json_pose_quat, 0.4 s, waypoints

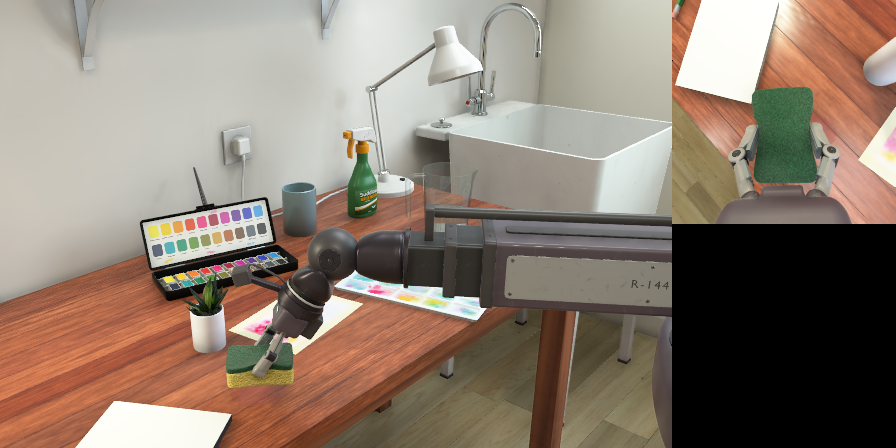R 684 131 66, 52 23 -82, 40 -92 0, 52. Camera 296 933 613, 30 -89 -36, -95 -31 -2
{"arm": {"position": [0.684, 0.131, 0.066], "rotation": [0.060, -0.935, -0.193, -0.293], "gripper": 0.052}}

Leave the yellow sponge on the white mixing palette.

{"arm": {"position": [0.685, 0.131, 0.067], "rotation": [0.059, -0.935, -0.193, -0.293], "gripper": 0.051}}
